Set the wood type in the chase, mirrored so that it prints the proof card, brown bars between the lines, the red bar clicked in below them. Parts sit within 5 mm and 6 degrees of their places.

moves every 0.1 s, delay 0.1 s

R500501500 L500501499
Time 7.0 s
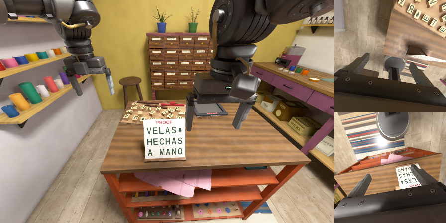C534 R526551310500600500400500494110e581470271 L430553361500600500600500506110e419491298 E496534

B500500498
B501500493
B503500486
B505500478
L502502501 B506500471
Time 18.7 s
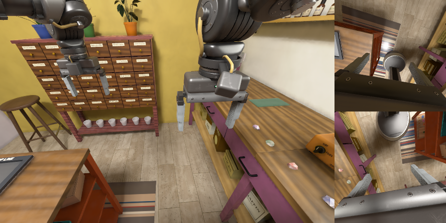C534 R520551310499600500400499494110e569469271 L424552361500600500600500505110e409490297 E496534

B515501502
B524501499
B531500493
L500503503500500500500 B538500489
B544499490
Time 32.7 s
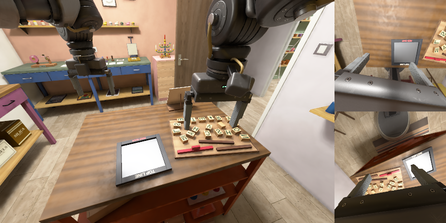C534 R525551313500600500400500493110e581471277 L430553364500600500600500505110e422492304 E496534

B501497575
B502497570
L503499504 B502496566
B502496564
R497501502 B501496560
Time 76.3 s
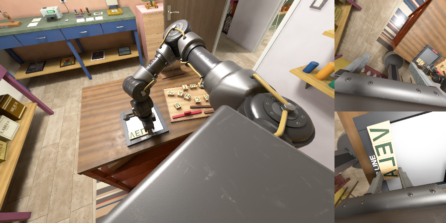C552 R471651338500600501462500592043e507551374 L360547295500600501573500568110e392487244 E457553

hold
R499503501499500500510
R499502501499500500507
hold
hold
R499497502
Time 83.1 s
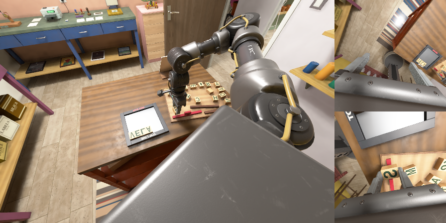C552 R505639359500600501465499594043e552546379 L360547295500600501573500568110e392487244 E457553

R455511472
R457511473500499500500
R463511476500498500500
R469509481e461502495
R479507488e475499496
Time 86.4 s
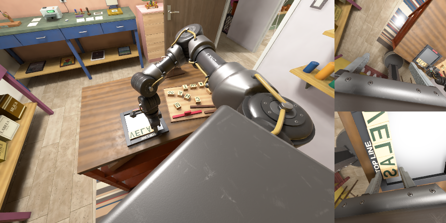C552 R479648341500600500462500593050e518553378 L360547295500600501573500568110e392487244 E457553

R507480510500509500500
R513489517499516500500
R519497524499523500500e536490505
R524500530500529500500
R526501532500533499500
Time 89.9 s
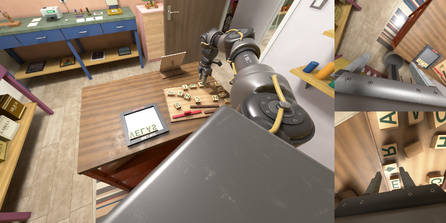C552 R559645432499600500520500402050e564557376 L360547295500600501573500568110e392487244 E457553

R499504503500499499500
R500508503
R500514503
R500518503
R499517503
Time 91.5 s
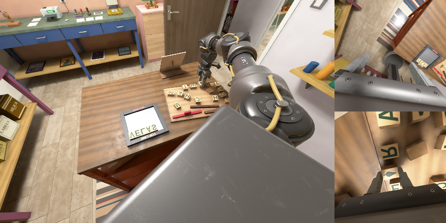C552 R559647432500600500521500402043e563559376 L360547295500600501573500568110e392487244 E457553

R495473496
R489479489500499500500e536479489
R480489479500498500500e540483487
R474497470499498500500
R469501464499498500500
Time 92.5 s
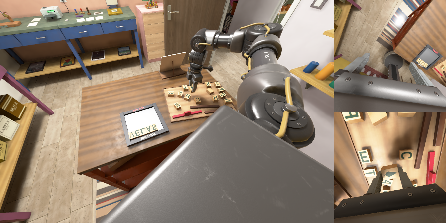C552 R532637399500600501527501404043e578551371 L360547295500600501573500568110e392487244 E457553

R464502459499497500500e499493500
R463502459499497500500e491490503
R464502459e487492504
R463502458499498500500e482493506
R464504459499497500500e476492507
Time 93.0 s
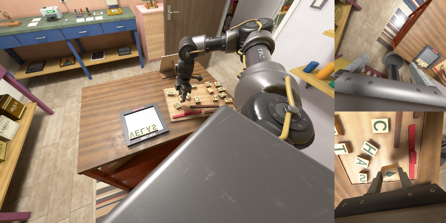C552 R514638377500600501532500405043e569549375 L360547295500600501573500568110e392487244 E457553

R464505459499497500500e471493508
R465508459499498500500e468497508
R464509459500498500500
R465511460500497500500
R466510462499497500500
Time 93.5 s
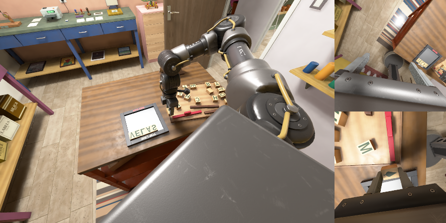C552 R497641358500600501536501407043e546549380 L360547295500600501573500568110e392487244 E457553

R470510466499498500500
R476508473e465501499
R484506483500499501500
R491504491
R496502497
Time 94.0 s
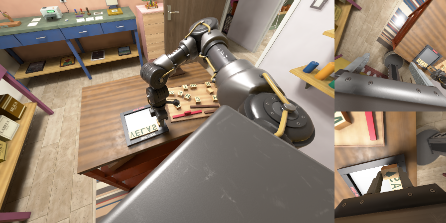C552 R487644345500600500538501407043e529551379 L360547295500600501573500568110e393487244 E457553

hold
hold
R499502502
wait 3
R500503501
R500505501
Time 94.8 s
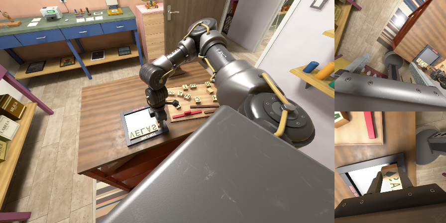C552 R486644345500600500538500407043e529551379 L360547295500600501573500568110e392487244 E457553

R499508501
R498509501
R497508501
R497506501
R497507500
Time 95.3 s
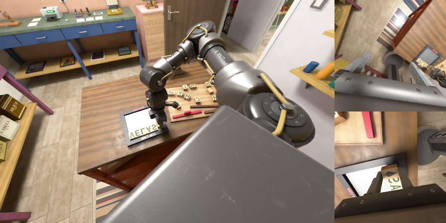C552 R486647345500600500538500407043e528554379 L360547295500600501573500568110e392487244 E457553

R498509500
R499510500
R500510499
R500508499
R499506499
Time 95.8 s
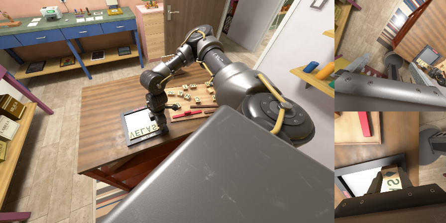C552 R486651344500600500538500407043e527557379 L360547295500600501573500568110e392487244 E457553

R499504500
R499504501
R500503501
hold
hold
R500503501499499499510
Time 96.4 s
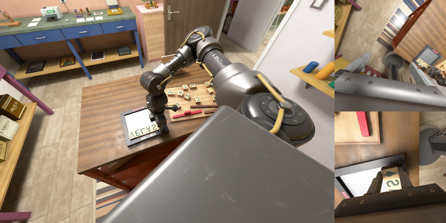C552 R486651344499600500538501407043e527557379 L360547295500600501573500568110e392487244 E457553

R500502502499499499507
R500502502500500500500
R499501502
R499497501
R499491501
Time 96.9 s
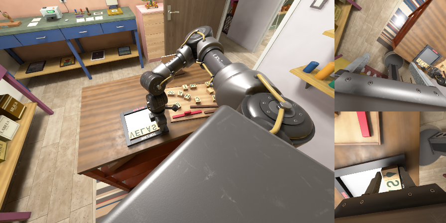C552 R486651344500600500538500408050e527557379 L360547295500600501573500568110e392487244 E457553

R501483502
R504477504500501500500
R513480508500502500500
R522488513500503499474e531485502
R534496518499504499500e547490501
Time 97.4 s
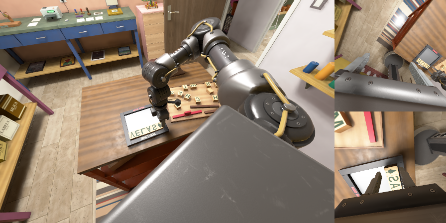C552 R492641347500600500536500407046e535550380 L360547295500600501573500568110e393487244 E457553

R542500523500506500500e560493498
R548502525500507500500
R550502526500507500500
R549502526500506500500
R549502526500506499500
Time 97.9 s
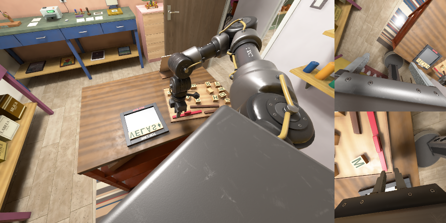C552 R516641359499600500525500403024e568550375 L360547295500600501573500568110e392487244 E457553

R549502525500507499500
R549502525500507500500
R550503526500507500500
R550504526500507499500
R550506525500507499500
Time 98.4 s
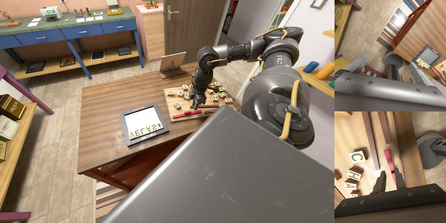C552 R543641372500600500513500401024e595552361 L360547295500600501573500568110e392487244 E457553

R547507524500506500500
R541507522501505500500
R533506518501504499500
R521505512500503499500
R511504507
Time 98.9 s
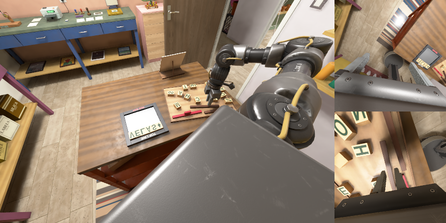C552 R562644381500600500505500400024e606554352 L360547295500600501573500568110e392487244 E457553

R503502504
hold
hold
hold
hold
R500506501500501500500
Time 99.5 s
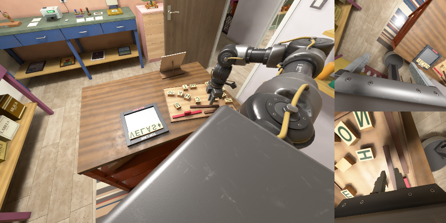C552 R563644382500600500504500400024e606554351 L360547295500600501573500568110e392487244 E457553

R500511500
R500519500
R499524501
R499522501
R499515501500500500486
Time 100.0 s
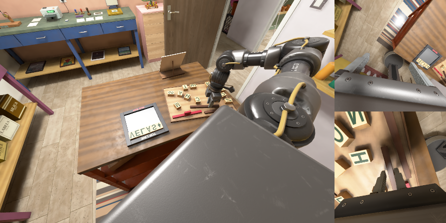C552 R564653381500600500503500400024e604555353 L360547295500600501573500568110e392487244 E457553

R499508501
hold
R499501501
hold
R499501501500500500493
hold
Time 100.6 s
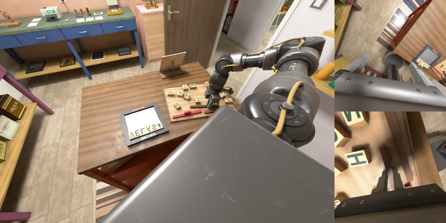C552 R564654382500600500503500400016e604555354 L360547295500600501573500568110e392487244 E457553

R500497501
R500492501
R499481501
R498472501
R494470499
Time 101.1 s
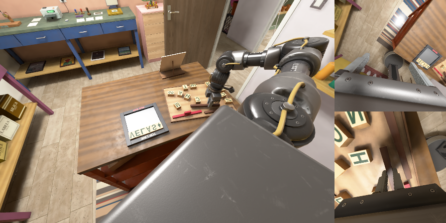C552 R564648382500600500503500400016e606554351 L360547295500600501573500568110e392487244 E457553

R488474497500499500500
R477484493500498500500
R466493490500496500500
R456499487499495499500
R450501485499495500500e476493520 Le499490485
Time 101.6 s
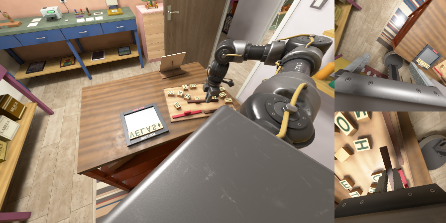C552 R553638378500600501507501400016e600553357 L360547295500600501573500568110e392487244 E457553

R448502483499495500500
R448501483500494500500
R449502482500494500500
R449501483500494501500
R449502483499494501500
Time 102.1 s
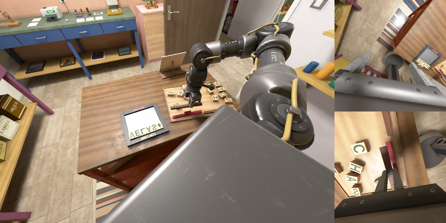C552 R523638368500600501519501402016e577549372 L360547295500600501573500568110e392486244 E457553

R448502484499494500500e452493517
R448503484500495500500e447493514
R448504484500495500500e448494511
R448507483500494500500
R448510483500494500500
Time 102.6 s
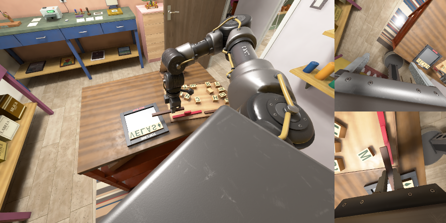C552 R499639360500600500527500404016e546548379 L360547295500600501573500568110e392486244 E457553

R449514483500495501500
R450515484499495501500
R456514486499495500500
R465511489500496500500e466502494
R477507493e479499496
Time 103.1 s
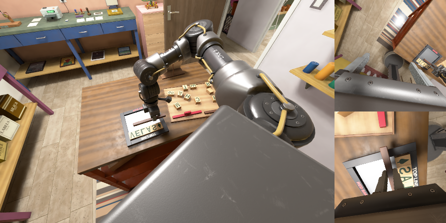C552 R475645351501600500536499407016e520553378 L360547295500600501573500568110e392487244 E457553

R487504497500499501500e491497499
R494503500500499500500
hold
R499502501500500500500
hold
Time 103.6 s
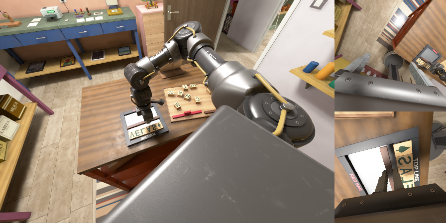C552 R470646349500600500538500408016e516553377 L360547295500600501573500568110e392486244 E457553

hold
hold
hold
R499504501
R497506501499500501500
R497508501499500503500
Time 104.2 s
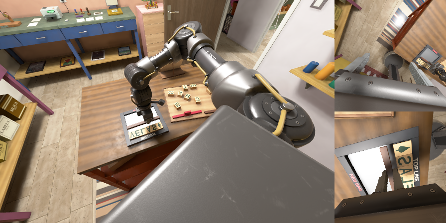C552 R470647349500600500538500407016e516554377 L360547295500600501573500568110e392486244 E457553

R498509501499500504500
R499511500499500503500
R499511501499500502500
R500508502
R502506502
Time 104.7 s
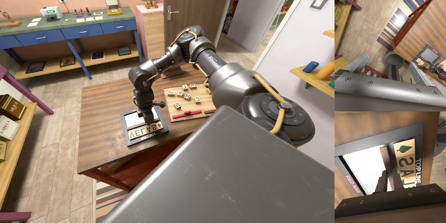C552 R469651349495600498538500407016e519557378 L360547295500600501573500568110e392486244 E457553

R502506502500500498500
R500507501501500497500
R498506501501500497500
R498506501501500497500
R498505501501500498500
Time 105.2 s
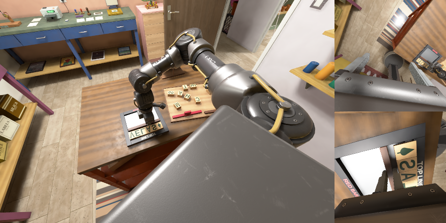C552 R470653349498600499538500407016e516558377 L360547295500600501573500568110e392486244 E457553

hold
hold
R499503501
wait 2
R499502501500500499510
R499502501500500499506
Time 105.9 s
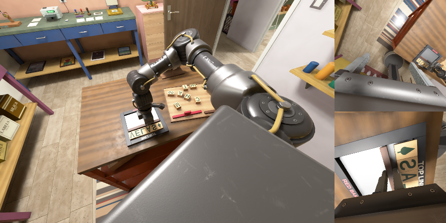C552 R470654349500600500538500407016e515558377 L360547295500600501573500568110e392486244 E457553

R499502501500500500500
R499501501
R499497501
R499491501
R499482501
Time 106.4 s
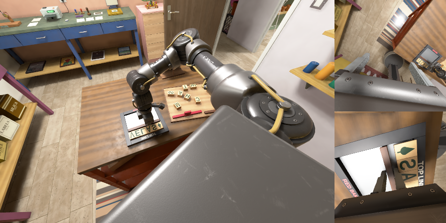C552 R470653349500600500538500407022e515557377 L360547295500600501573500568110e392486244 E457553

R501474502
R508475506500501500500
R516482509500502500529e523475505
R528492514500503499500e533482506
R538498519499504499500e546490506
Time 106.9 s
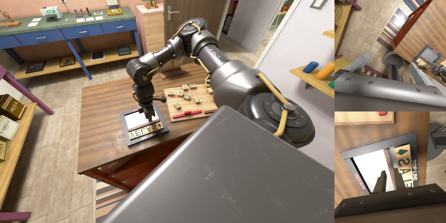C552 R475641352499600501536501407022e524548379 L360547295500600501573500568110e393487244 E457553

R545502522499505500500e558496505
R548502524500506500500e562496502
R550502524500506500500
R550502523500505499500
R551501524500505499500
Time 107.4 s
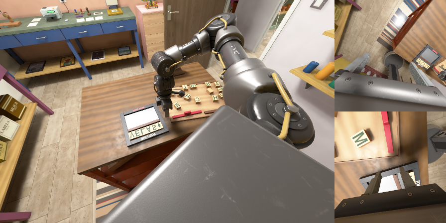C552 R500641363500600500527500404051e553548379 L360547295500600501573500568110e392487244 E457553

R550501525500505500500
R550502525500506500500
R550502524500506499500
R550502524500506499500
R550502524500505500500
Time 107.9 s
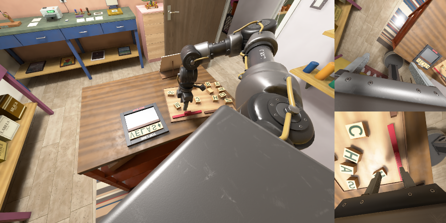C552 R526641375500600500517500402051e581550369 L360547295500600501573500568110e392486244 E457553

R550503524500505500500
R550504524500505499500
R550505524500506499500
R551506524500506500500
R550507524501506500500
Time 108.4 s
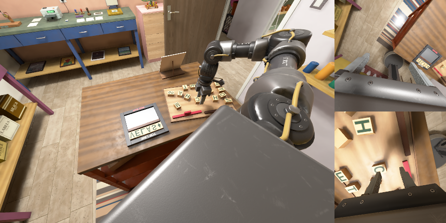C552 R556642388499600499507499400051e600553358 L360547295500600501573500568110e392486244 E457553

R548507523501505499500
R542506520500504499500
R533505517500504500500
R521504512
R511503507
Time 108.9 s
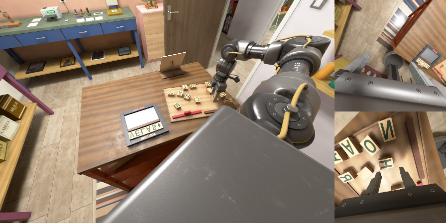C552 R575644396499600500499500400051e605554352 L360547295500600501573500568110e392486244 E457553

R504502503500501499500
hold
hold
hold
hold
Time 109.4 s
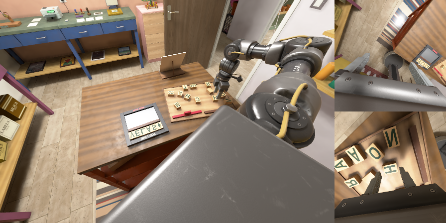C552 R577645397500600500498500400051e605554353 L360547295500600501573500568110e392486244 E457553

R499504501
R499508501
R499514501
R499517502
R500516501
R499511501500500500486
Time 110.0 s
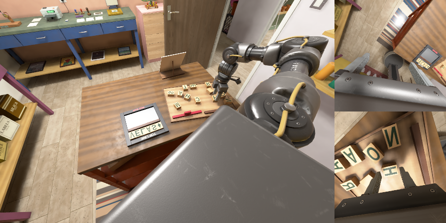C552 R577650397500600500498500400051e604555354 L360547295500600501573500568110e392486244 E457553

hold
hold
hold
hold
hold
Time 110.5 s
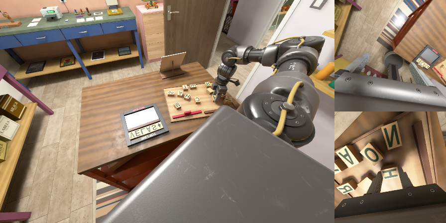C552 R577652397500600500498500400043e603555354 L360547295500600501573500568110e392486244 E457553

R500501501500500500492
R500497501
R499491501
R498481501
R497473500
R492473498500499500500
